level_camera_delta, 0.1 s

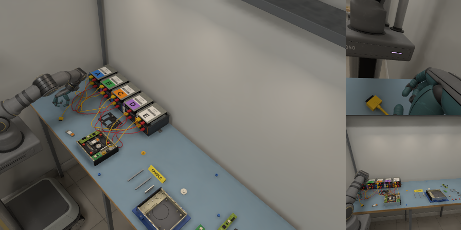R -525 1152 1119, 4 87 -48, -99 -4 -16, 9, tips 14 24 91, 14 55 92, 5 37 62. Base. Camera 1203, 7 72 70, 99 -10 0

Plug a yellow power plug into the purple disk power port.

R500501500500501500499t500500500i500500500m500500499 B500500500
